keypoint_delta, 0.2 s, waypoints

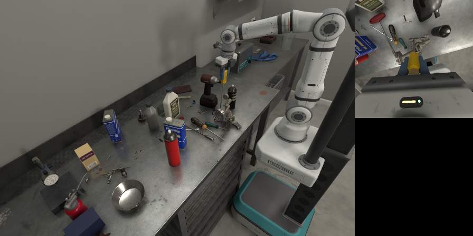R 204 533 961, -4 100 5, 81 1 58, 25. Base. Camera 853, -6 64 77, 100 10 0

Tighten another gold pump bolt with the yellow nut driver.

R498500501510500505494500494 B500500500
